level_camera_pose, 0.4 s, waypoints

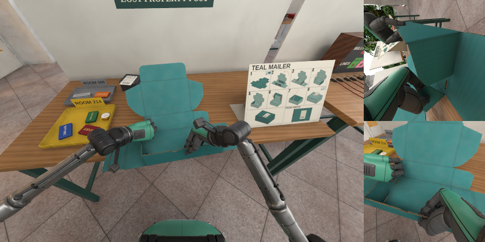R 18 442 259, -51 82 -26, -16 21 97, 0, tips 14 32 124, 21 43 123, 5 46 124, -12 48 118, -27 48 109. L -158 443 363, -16 57 81, -99 -13 -10, 0, tips 15 -36 123, 21 -48 125, 5 -51 121, -13 -47 122, -28 -50 109. Base. Head 0 39. Camera 1280, 0 73 68, 100 0 0
R504611315449582474484521597000t500500500i500500500m500500500r500500500l500500500 L461611341484557581401487490000t500500500i500500500m500500500r500500500l500500500 B500500500 E500500

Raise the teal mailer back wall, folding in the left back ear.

R504611317449582472485524596000t505533485i497479487m500495498r500498499l501499499 L460617340484556582401486490000t506462479i496525486l500499500
